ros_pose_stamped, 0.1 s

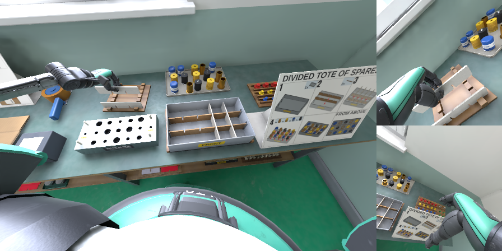R 417 -310 527, 0 0 -100, 100 0 0, 96, tips 15 -12 123, 21 106 124, 4 106 125, -13 107 122, -28 104 102. L 515 417 111, 19 0 -98, -98 -2 -19, 0, tips 16 -43 121, 21 -58 124, 4 -56 123, -10 -40 66, -21 -39 60. Base. Head 8 53. Camera 109 11 521, 52 9 -85, 14 -99 -1
right_pose: {position: {x: 0.4174, y: -0.3099, z: 0.5269}, orientation: {x: 0.706, y: 0.708, z: 0.000, w: 0.003}}
right_gripper: {position: 0.0960}
right_thumb: {thumb_x: 0.0149, thumb_y: -0.0120, thumb_z: 0.1231}
right_index: {index_x: 0.0211, index_y: 0.1056, index_z: 0.1242}
right_middle: {middle_x: 0.0039, middle_y: 0.1063, middle_z: 0.1253}
right_ring: {ring_x: -0.0126, ring_y: 0.1067, ring_z: 0.1216}
right_little: {little_x: -0.0282, little_y: 0.1044, little_z: 0.1022}
left_pose: {position: {x: 0.5146, y: 0.4168, z: 0.1115}, orientation: {x: -0.709, y: 0.698, z: -0.070, w: 0.068}}
left_gripper: {position: 0.0000}
left_thumb: {thumb_x: 0.0164, thumb_y: -0.0432, thumb_z: 0.1214}
left_index: {index_x: 0.0214, index_y: -0.0575, index_z: 0.1241}
left_middle: {middle_x: 0.0041, middle_y: -0.0561, middle_z: 0.1228}
left_ring: {ring_x: -0.0098, ring_y: -0.0401, ring_z: 0.0659}
left_little: {little_x: -0.0213, little_y: -0.0392, little_z: 0.0595}
base: {forward: 0.0000, left: 0.0000, turn_left: 0.000}
head: {pan: 0.144, tilt: 0.930}

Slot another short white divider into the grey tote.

right_pose: {position: {x: 0.4176, y: -0.3103, z: 0.5267}, orientation: {x: 0.706, y: 0.708, z: 0.000, w: 0.003}}
left_pose: {position: {x: 0.5145, y: 0.4169, z: 0.1320}, orientation: {x: -0.709, y: 0.699, z: -0.071, w: 0.067}}
left_thumb: {thumb_x: 0.0182, thumb_y: -0.0578, thumb_z: 0.1146}
left_index: {index_x: 0.0208, index_y: -0.0496, index_z: 0.1212}
left_middle: {middle_x: 0.0044, middle_y: -0.0496, middle_z: 0.1195}
left_ring: {ring_x: -0.0099, ring_y: -0.0400, ring_z: 0.0657}
left_little: {little_x: -0.0207, little_y: -0.0391, little_z: 0.0593}
